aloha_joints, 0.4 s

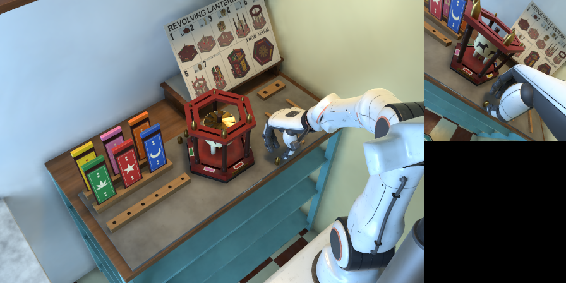R joints 35 -5 141 54 27 -94, 460 -166 81, 1 -1 -100, 100 0 1, 27, tips 21 43 177, 34 91 178, 9 91 178, -14 57 94, -30 56 85. Torso joints 483. Base. Camera -92 539 1129, 52 -41 -75, -64 -77 -2
[0.612, -0.085, 2.456, 0.938, 0.468, -1.647, 0.20, 0.021, 0.043, 0.177, 0.034, 0.091, 0.178, 0.009, 0.091, 0.178, -0.014, 0.057, 0.094, -0.030, 0.056, 0.085, 0.483, 0.000, 0.000, 0.000]

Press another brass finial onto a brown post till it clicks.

[0.611, -0.069, 2.462, 0.985, 0.456, -1.689, 0.20, 0.022, 0.043, 0.176, 0.034, 0.091, 0.178, 0.009, 0.090, 0.177, -0.015, 0.057, 0.094, -0.030, 0.056, 0.085, 0.483, 0.000, 0.000, 0.000]
